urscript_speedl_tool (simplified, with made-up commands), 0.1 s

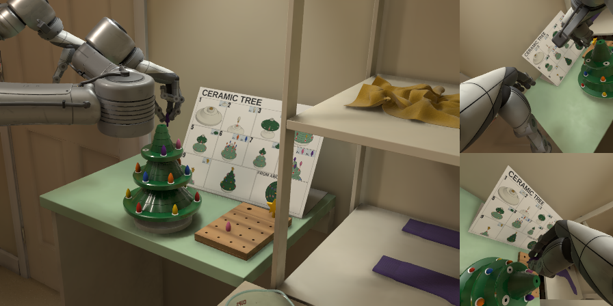R -148 385 1245, 21 96 -17, 83 -8 55, 4, tips 17 39 134, 25 60 136, 7 60 135, -11 46 61. L -378 338 1347, 0 100 -1, -83 0 -55, 104, tips 8 17 129, 25 -119 131, 7 -120 132, -12 -121 128. Base. Camera 655, 1 36 93, 100 -2 0

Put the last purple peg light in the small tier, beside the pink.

right: speedl(in_tool([0.053, -0.046, 0.087, 0.00, 0.00, 0.00]), a=5)
right: rq_move(255)
right: set_thumb([0.000, 0.000, 0.000])
right: set_index([0.000, 0.000, 0.000])
right: set_middle([0.000, 0.000, 0.000])
right: set_ring([0.000, 0.000, 0.000])
left: speedl(in_tool([0.000, 0.000, 0.000, 0.00, 0.00, 0.00]), a=5)
left: rq_move(0)
left: set_thumb([0.000, 0.000, 0.000])
left: set_index([0.000, 0.000, 0.000])
left: set_middle([0.000, 0.000, 0.000])
left: set_ring([0.000, 0.000, 0.000])
set_base([0.000, 0.000, 0.00])
